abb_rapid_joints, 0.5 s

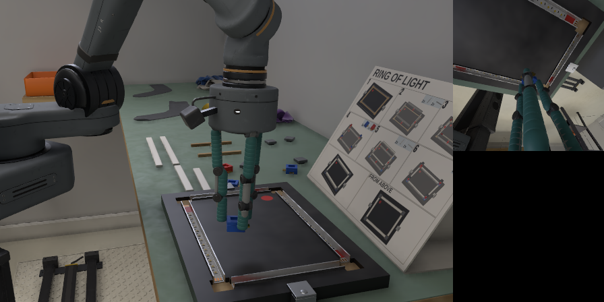R joints 40 55 23 103 -22 63 -127, 129 -454 81, -7 0 -100, 31 -95 -3, 33. Torso joints 717. Base. Camera -425 -749 381, 83 47 -30, 50 -87 0
MoveAbsJ [39.8,55.0,23.4,102.5,-22.4,63.3,-127.0], vmax, fine, tool0;
g_MoveTo 32.6;
Set_torso [717.5];
Set_base [0.0,0.0,0.0];

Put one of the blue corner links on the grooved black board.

MoveAbsJ [48.9,56.0,28.9,98.4,-23.6,60.0,-146.1], vmax, fine, tool0;
g_MoveTo 23.7;
Set_torso [715.4];
Set_base [0.0,-0.1,0.0];
